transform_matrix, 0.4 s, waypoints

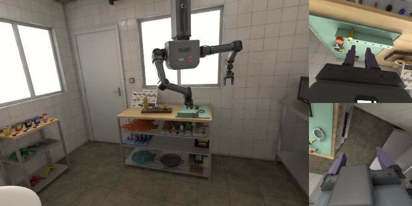R 100 -640 338, 0 0 -100, 0 -100 0, 94. L 30 -92 124, 47 -27 -84, 50 87 0, 31. Base. Camera -1584 631 655, 95 -19 -25, -21 -98 -7
right matrix: 1.000 0.002 0.001 0.100 0.002 -1.000 -0.004 -0.640 0.001 0.004 -1.000 0.338; gripper: 0.094
left matrix: -0.726 0.498 0.473 0.030 0.420 0.867 -0.269 -0.092 -0.544 0.004 -0.839 0.124; gripper: 0.031
base: 0.000 0.000 0.000

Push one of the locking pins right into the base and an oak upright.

right matrix: 1.000 0.002 0.001 0.100 0.002 -1.000 -0.003 -0.639 0.001 0.003 -1.000 0.338
left matrix: -0.746 0.507 0.433 0.011 0.437 0.862 -0.255 -0.127 -0.503 -0.001 -0.864 0.112
